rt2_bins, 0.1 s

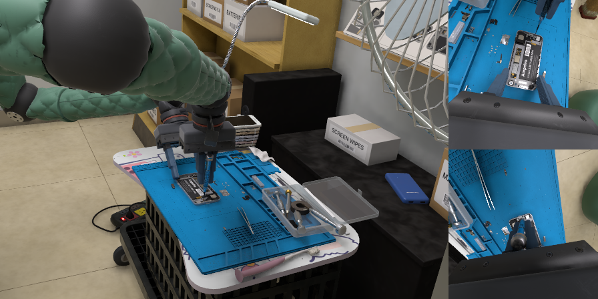R 757 -12 73, 0 0 -100, -98 -21 0, 10. L 729 104 24, 22 -64 -74, -94 -33 0, 56. Base. Camera 645 -1005 618, 14 89 -43, 99 -12 6

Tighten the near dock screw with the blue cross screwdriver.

0 128 129 128 128 128 147 254 128 128 128 128 128 128 124 128 128 128
